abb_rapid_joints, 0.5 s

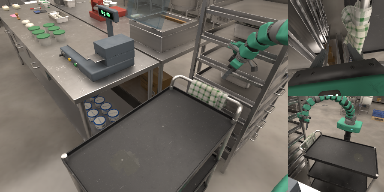R joints 23 16 17 14 -8 19 -52, 583 -448 1008, 34 -3 -94, -6 100 -5, 69. Torso joints 358. Camera 213 500 1578, 59 -51 -63, -65 -76 0
MoveAbsJ [22.7,16.3,16.8,13.8,-7.9,18.9,-52.2], vmax, fine, tool0;
g_MoveTo 69.0;
Set_torso [358.4];

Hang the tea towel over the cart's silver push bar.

MoveAbsJ [25.3,12.9,15.8,14.3,-10.8,21.8,-49.8], vmax, fine, tool0;
g_MoveTo 90.0;
